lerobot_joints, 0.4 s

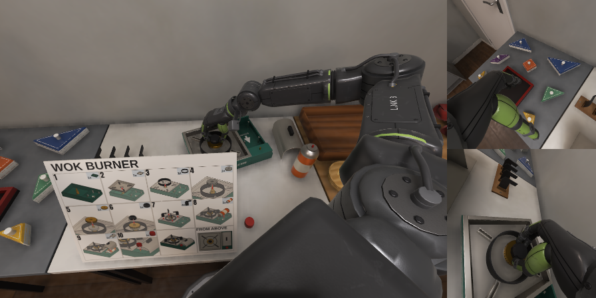R joints 88 69 -110 102 86 -31 -3, 486 -300 90, 1 0 -100, 81 59 0, 28, tips 15 26 124, 24 69 125, 5 70 125, -10 41 57, -22 41 52. L joints 74 41 -35 72 55 -98 52, 615 331 321, -4 -41 -91, -84 -48 25, 96, tips 15 12 123, 21 -106 124, 4 -106 125, -13 -107 122, -28 -104 102. Torso joints 471. Base. Head -36 51. Camera 85 -44 614, 51 -37 -78, -59 -81 0
{"right_j1.pos": 87.6, "right_j2.pos": 69.0, "right_j3.pos": -110.3, "right_j4.pos": 101.7, "right_j5.pos": 86.1, "right_j6.pos": -30.8, "right_j7.pos": -3.5, "right_grip.pos": 30, "right_thumb_x.pos": 15.2, "right_thumb_y.pos": 26.2, "right_thumb_z.pos": 124.2, "right_index_x.pos": 24.3, "right_index_y.pos": 69.5, "right_index_z.pos": 125.3, "right_middle_x.pos": 5.2, "right_middle_y.pos": 69.5, "right_middle_z.pos": 125.3, "right_ring_x.pos": -9.7, "right_ring_y.pos": 40.7, "right_ring_z.pos": 57.0, "right_little_x.pos": -21.8, "right_little_y.pos": 41.3, "right_little_z.pos": 51.5, "left_j1.pos": 74.4, "left_j2.pos": 40.8, "left_j3.pos": -35.2, "left_j4.pos": 71.6, "left_j5.pos": 54.6, "left_j6.pos": -97.5, "left_j7.pos": 51.7, "left_grip.pos": 100, "left_thumb_x.pos": 15.0, "left_thumb_y.pos": 12.0, "left_thumb_z.pos": 123.1, "left_index_x.pos": 21.1, "left_index_y.pos": -105.7, "left_index_z.pos": 124.2, "left_middle_x.pos": 4.0, "left_middle_y.pos": -106.2, "left_middle_z.pos": 125.3, "left_ring_x.pos": -12.6, "left_ring_y.pos": -106.9, "left_ring_z.pos": 121.5, "left_little_x.pos": -28.2, "left_little_y.pos": -104.4, "left_little_z.pos": 102.2, "t1.pos": 471.0, "forward.pos": 0.0, "left.pos": 0.0, "turn_left.pos": 0.0, "pan.pos": -35.9, "tilt.pos": 50.9}

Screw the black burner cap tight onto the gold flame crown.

{"right_j1.pos": 86.0, "right_j2.pos": 68.4, "right_j3.pos": -109.1, "right_j4.pos": 110.8, "right_j5.pos": 48.0, "right_j6.pos": -42.3, "right_j7.pos": 54.4, "right_grip.pos": 14, "right_thumb_x.pos": 18.1, "right_thumb_y.pos": 53.2, "right_thumb_z.pos": 114.2, "right_index_x.pos": 21.9, "right_index_y.pos": 54.0, "right_index_z.pos": 121.1, "right_middle_x.pos": 5.2, "right_middle_y.pos": 55.8, "right_middle_z.pos": 120.2, "right_ring_x.pos": -10.6, "right_ring_y.pos": 43.4, "right_ring_z.pos": 55.4, "right_little_x.pos": -21.5, "right_little_y.pos": 41.4, "right_little_z.pos": 51.1, "left_j1.pos": 74.4, "left_j2.pos": 40.8, "left_j3.pos": -35.2, "left_j4.pos": 71.7, "left_j5.pos": 54.7, "left_j6.pos": -97.7, "left_j7.pos": 51.7, "left_grip.pos": 100, "left_thumb_x.pos": 15.0, "left_thumb_y.pos": 11.9, "left_thumb_z.pos": 123.1, "left_index_x.pos": 21.1, "left_index_y.pos": -105.6, "left_index_z.pos": 124.2, "left_middle_x.pos": 4.0, "left_middle_y.pos": -106.2, "left_middle_z.pos": 125.3, "left_ring_x.pos": -12.6, "left_ring_y.pos": -106.9, "left_ring_z.pos": 121.5, "left_little_x.pos": -28.2, "left_little_y.pos": -104.4, "left_little_z.pos": 102.2, "t1.pos": 470.3, "forward.pos": -0.2, "left.pos": -0.2, "turn_left.pos": 0.0, "pan.pos": -35.9, "tilt.pos": 50.8}
